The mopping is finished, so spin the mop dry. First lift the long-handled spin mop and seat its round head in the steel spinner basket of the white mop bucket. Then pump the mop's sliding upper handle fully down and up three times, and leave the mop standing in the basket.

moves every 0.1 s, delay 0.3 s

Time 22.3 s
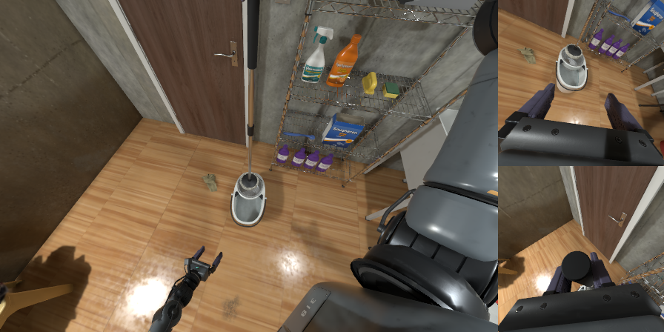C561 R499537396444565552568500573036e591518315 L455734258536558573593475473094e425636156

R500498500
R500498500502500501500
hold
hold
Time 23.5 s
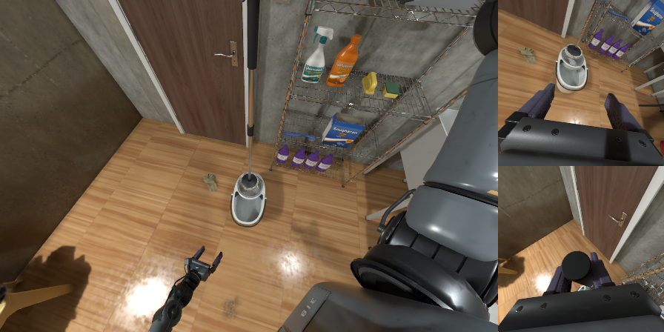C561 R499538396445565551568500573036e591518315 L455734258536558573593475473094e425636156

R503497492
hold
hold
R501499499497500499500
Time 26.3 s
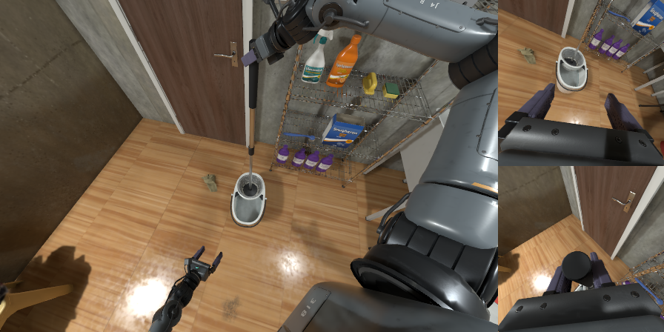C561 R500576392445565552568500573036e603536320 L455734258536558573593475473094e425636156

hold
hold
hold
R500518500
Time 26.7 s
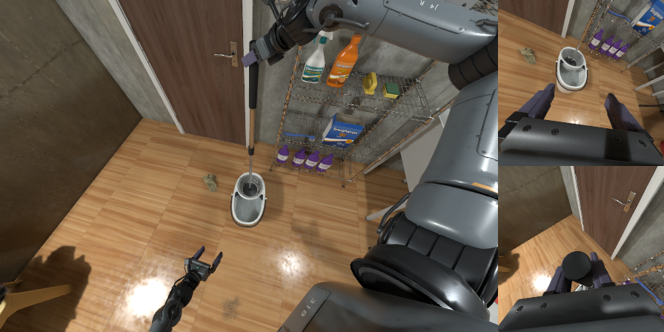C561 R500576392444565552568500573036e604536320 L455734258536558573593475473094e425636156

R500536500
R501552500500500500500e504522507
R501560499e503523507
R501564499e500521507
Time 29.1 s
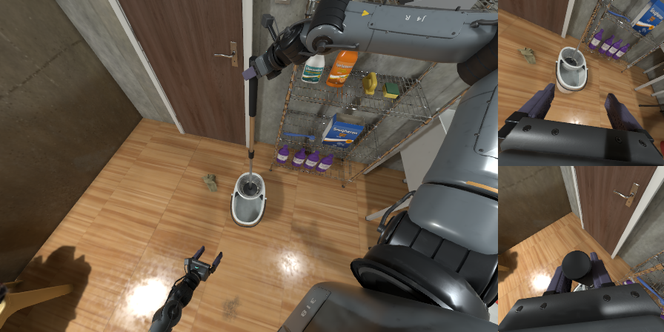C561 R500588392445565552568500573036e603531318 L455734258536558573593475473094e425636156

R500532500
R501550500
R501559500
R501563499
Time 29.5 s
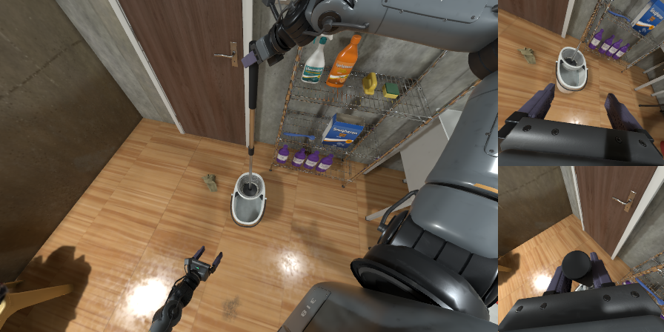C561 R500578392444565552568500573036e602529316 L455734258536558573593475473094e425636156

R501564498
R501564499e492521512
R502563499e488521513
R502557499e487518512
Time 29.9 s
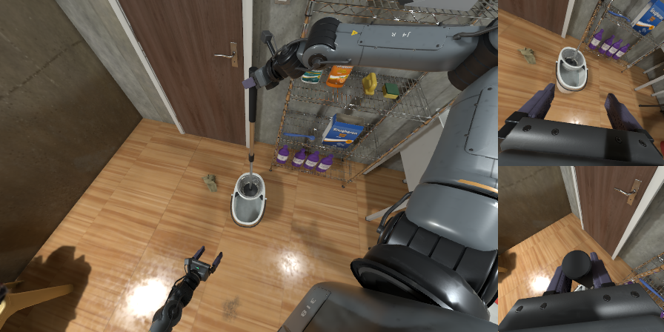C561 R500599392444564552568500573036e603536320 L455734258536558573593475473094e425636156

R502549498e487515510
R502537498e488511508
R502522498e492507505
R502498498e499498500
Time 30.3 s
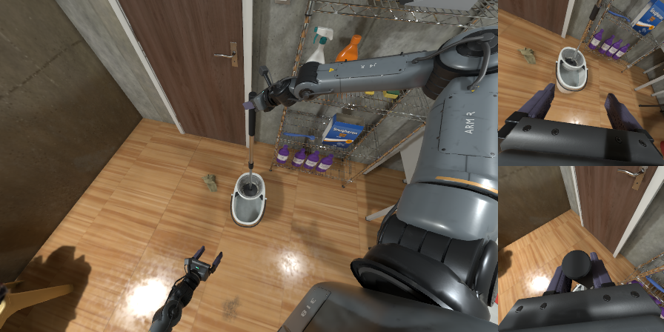C561 R499623393444564552568500573036e599544325 L455734258536558573593475473094e425636156

R502478496e507492495
R501458497e511486491
R501449499
R500445499
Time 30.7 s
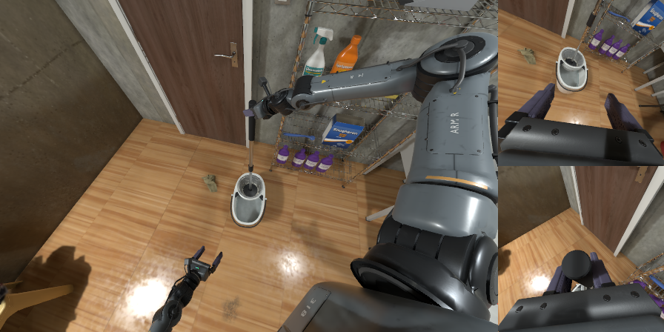C561 R500630393444564552568500573036e597546326 L455734258536558573593475473094e425636156

R500445498
R500445498
R500446499
R500450500e501485492
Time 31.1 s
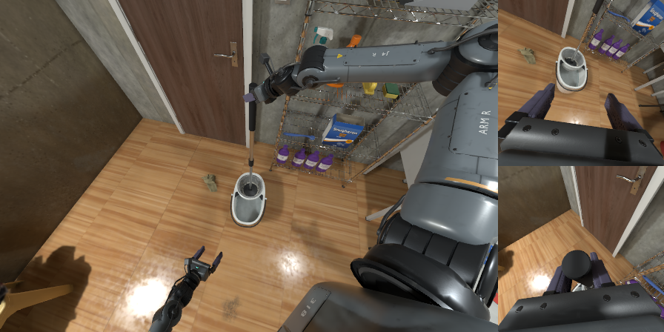C561 R500608392444565552568500573036e601539322 L455734258537558573593475473094e425636156

R500457500
R500469499
R500483499
R500509500
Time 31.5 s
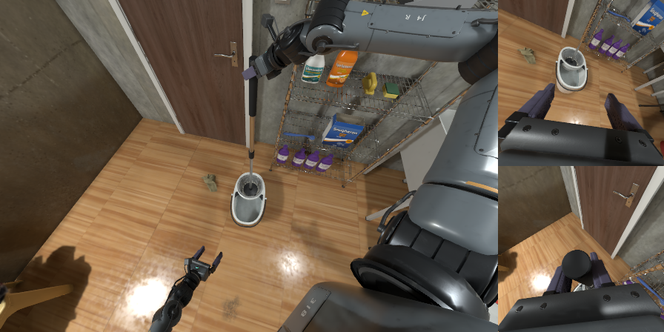C561 R500585392445565552568500573036e603531318 L455734258537558573593475473094e425636156

R500533501
R500550501
R500558500
R501563499
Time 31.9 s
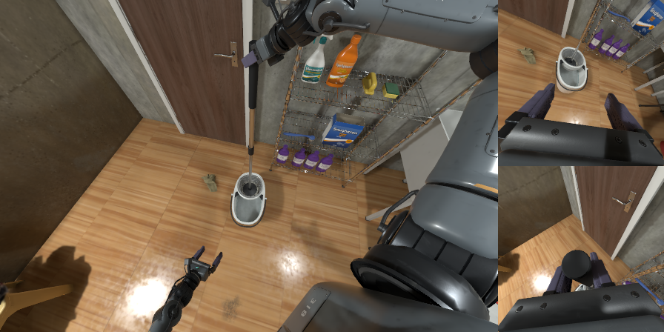C561 R500578392444565552568500573036e602529316 L455734258536558573593475473094e425636156

R502564498e495523512
R502565498e491522513
R502563499e488520513
R502557499e486517512
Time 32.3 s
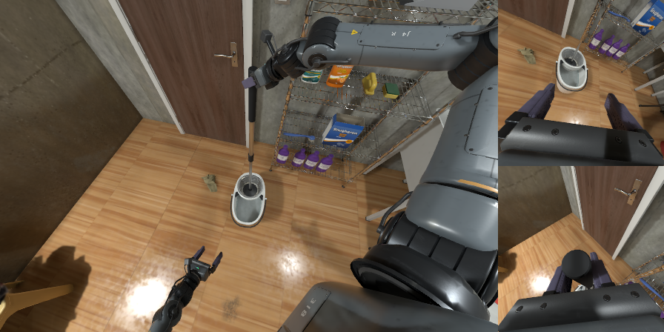C561 R499599393444564552568500573036e602536320 L455734258536558573593475473094e425636156

R502549498e487515510
R501537498
R501522498
R501497498
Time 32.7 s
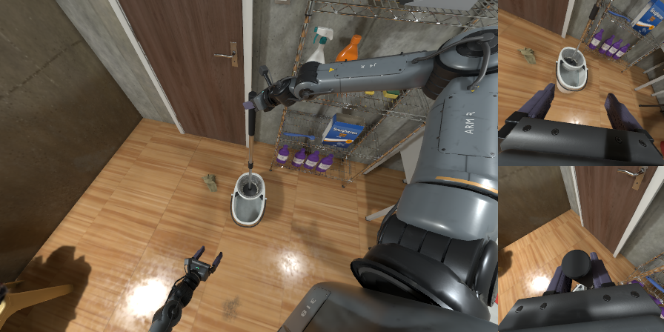C561 R500621393444564552568500573036e598544325 L455734258536558573593475473094e425636156

R503479496
R502459497
R501449499
R500446499
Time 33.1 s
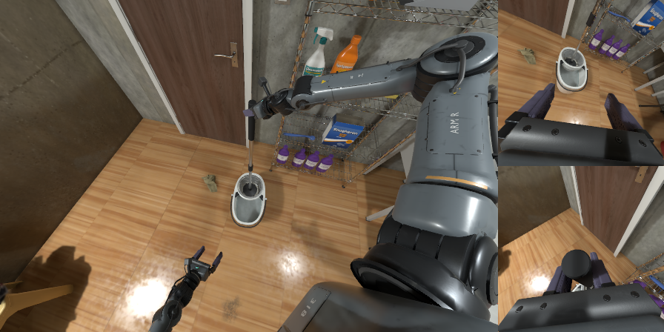C561 R500630393444564552568499573036e597546326 L455734258536558573593475473094e425636156

R500447498e507486491
R500446499
R500446499
R500450499
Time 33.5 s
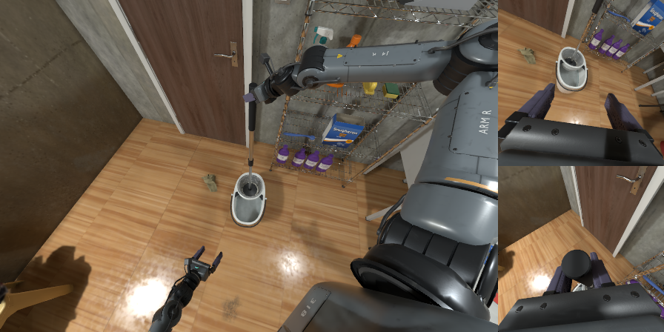C561 R500608392444565552568500573036e601539322 L455734258537558573593475473094e425636156

R500458499
R500470500
R499481500
R500491500
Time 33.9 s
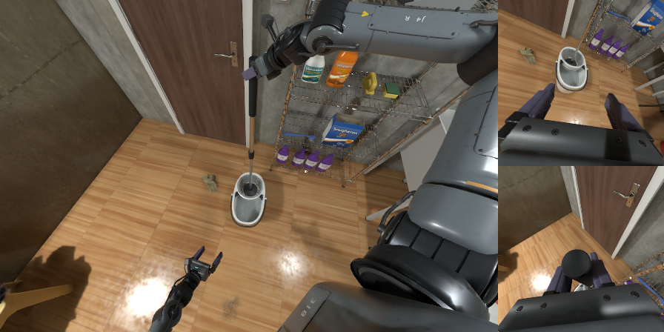C561 R500588392444565551568500574036e603531318 L455734258537558573593475473094e425636156

hold
hold
hold
hold
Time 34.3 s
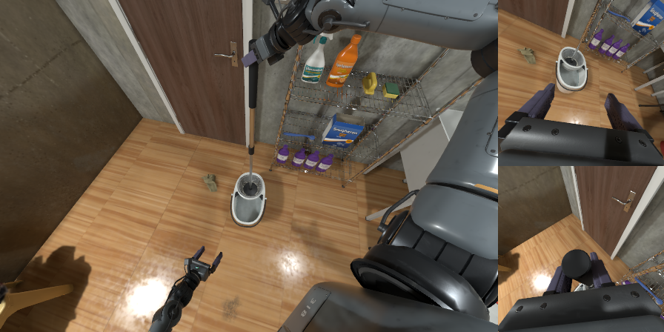C561 R500576392445565552568499573036e602527316 L455734258536558573593475473094e425636156

R500499500500500500500
hold
hold
R501500499
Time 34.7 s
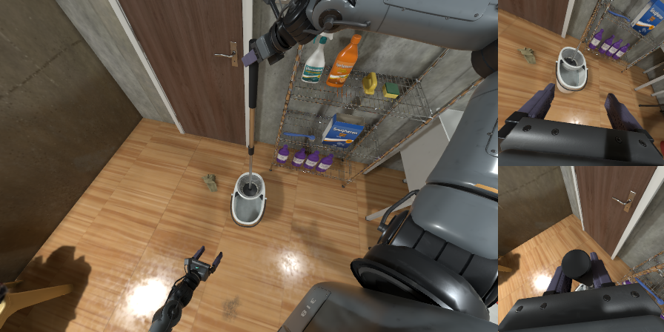C561 R500576392444565552568500573036e602528316 L455734258536558573593475473094e425636156

R500502499499500500540
R500502500499500500540
R500501500499500500540
R500500500500500500540
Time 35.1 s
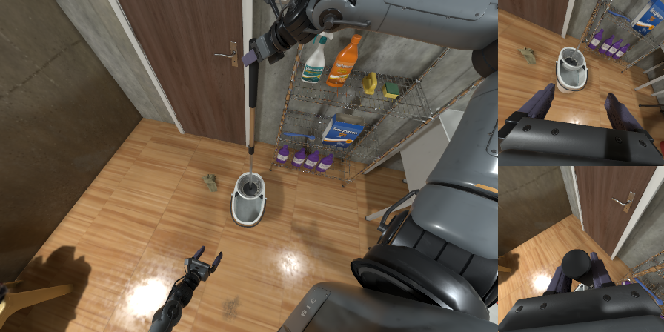C561 R500575392445565552568499573036e602527316 L455734258536558573593475473094e425636156

R500500500500500500540
R500500500500500500540
R500500500500500500530
hold
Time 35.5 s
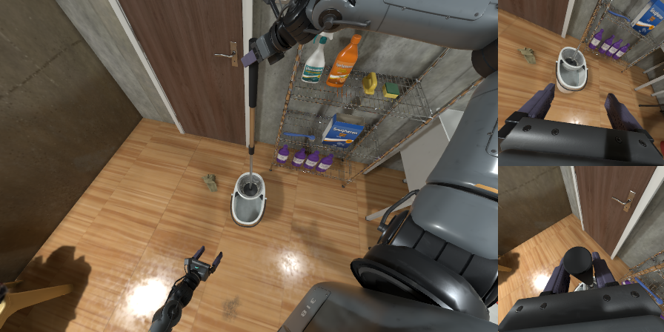C561 R500576392445565552568499573050e602527316 L455734258536558573593475473094e425636156

hold
hold
R500499499
R506498494
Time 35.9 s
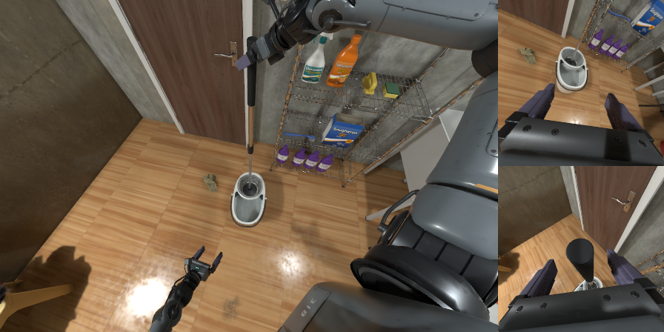C561 R500576392445565552568499573094e602527316 L455734258536558573593475473094e425636156

R514496486
R524493477
R532490471
R536487467500500500500
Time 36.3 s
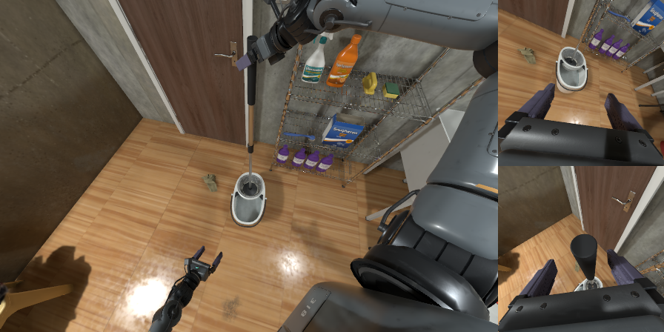C561 R501576391445565552568499573094e604528315 L455734258536558573593475473094e425636156

R535488467e534538490
R528491472500500500500
R521493480
R512496489
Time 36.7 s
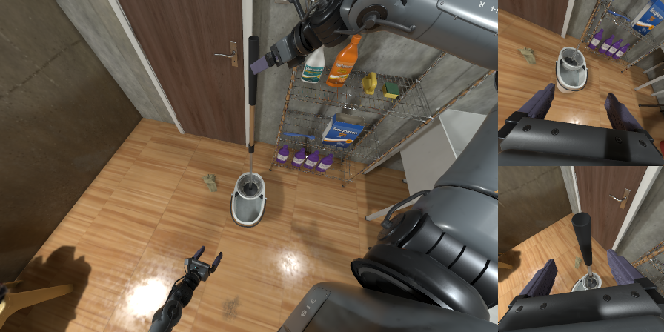C561 R514571379444565552568499573094e618536309 L455734258537558573593475473094e425636156

hold
hold
hold
hold
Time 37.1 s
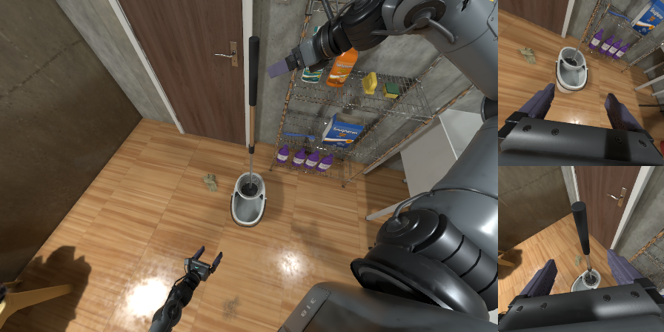C561 R523568370444564552568500573094e626550308 L455734258537558573593475473094e425636156

hold
hold
hold
hold
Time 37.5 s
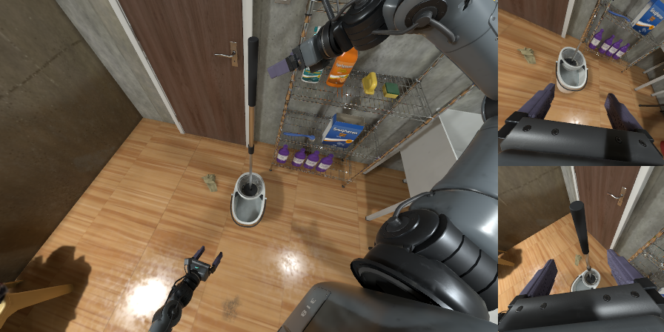C561 R524568370444565552568499573094e626549308 L455734258536558573593475473094e425636156

hold
hold
hold
hold
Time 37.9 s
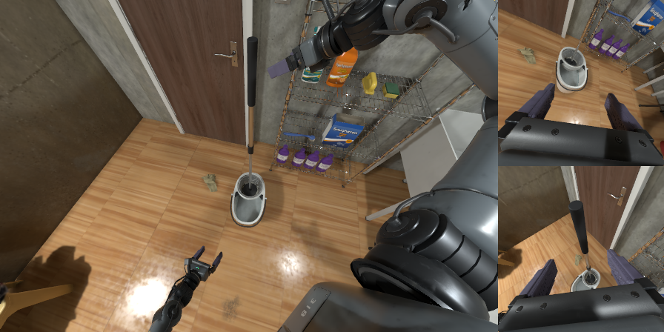C561 R524568370444565552568499573094e626549308 L455734258536558573593475473094e425636156

hold
hold
hold
hold
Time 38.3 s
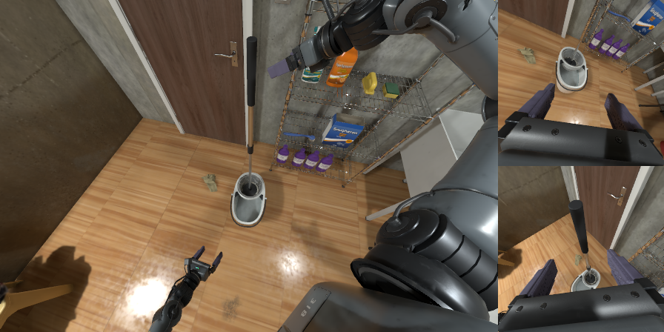C561 R524568370444565552568499573094e626549308 L455734258536558573593475473094e425636156

hold
hold
hold
hold
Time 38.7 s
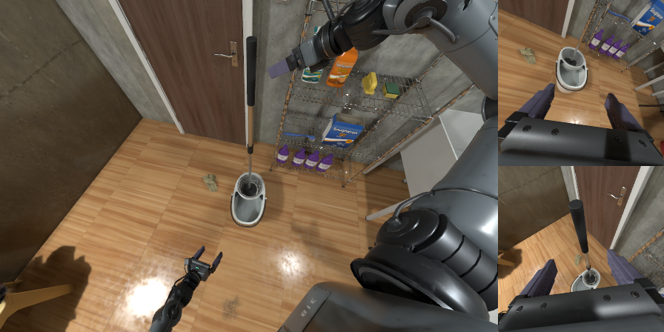C561 R524568370444565552568499573094e626549308 L455734258536558573593475473094e425636156

hold
hold
hold
hold
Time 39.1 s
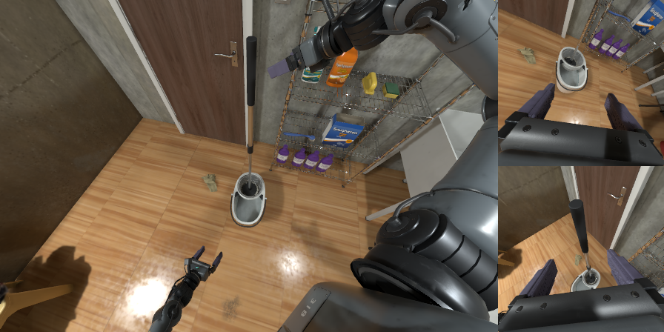C561 R524568370444565552568499573094e626549308 L455734258536558573593475473094e425636156

hold
hold
hold
hold
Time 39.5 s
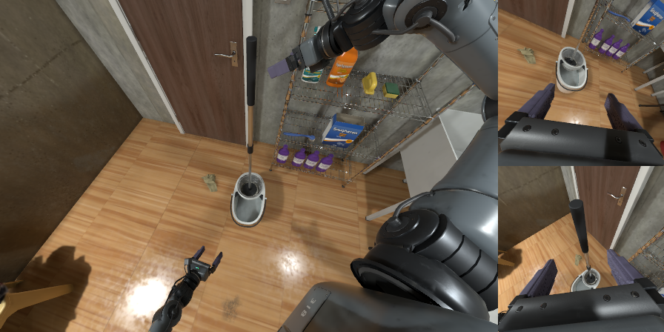C561 R524568370444565552568499573094e626549308 L455734258536558573593475473094e425636156

hold
hold
hold
hold
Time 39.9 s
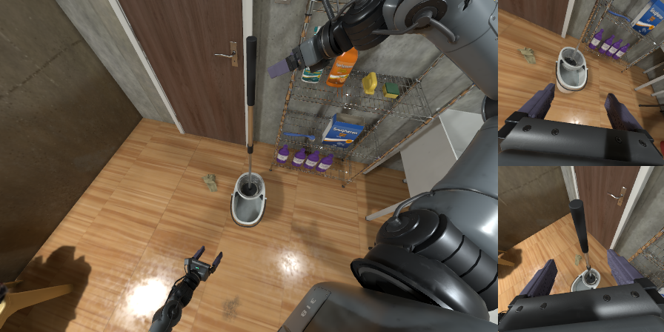C561 R524568370444565552568499573094e626549308 L455734258536558573593475473094e425636156

hold
hold
hold
hold
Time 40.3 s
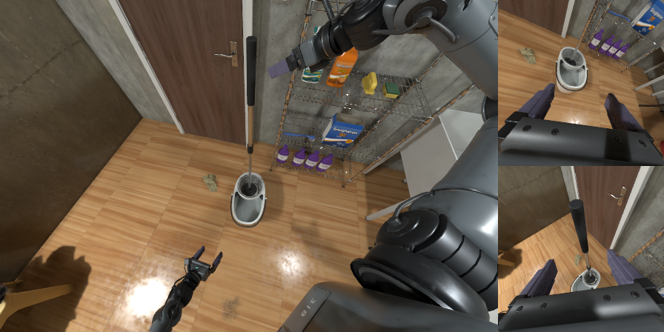C561 R524568370444565552568499573094e626549308 L455734258536558573593475473094e425636156

done
